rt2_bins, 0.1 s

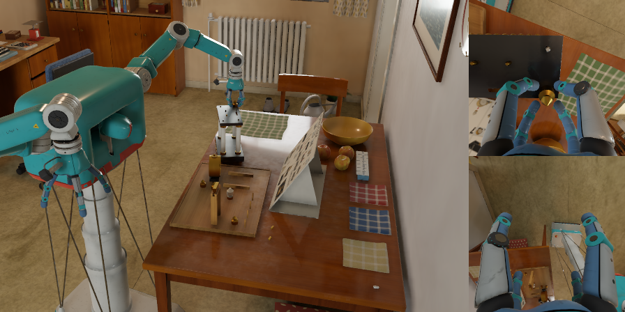R 360 -483 1209, -1 0 -100, -76 65 1, 126, tips 0 -73 123, 72 0 123, 0 72 123, -72 0 123. L 259 733 969, -1 0 -100, -96 27 1, 36, tips 0 24 123, 25 0 123, 0 -25 123, -25 0 123. Base. Camera 1064 -1227 1847, -33 81 -48, 92 39 2

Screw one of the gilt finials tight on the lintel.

0 128 128 128 128 128 128 0 128 128 128 128 128 128 128 128 128 128 128 128 128 128 126 129 129 157 226 128 128 128 128 128 128 128 128 128 128 128 128 128 128 128
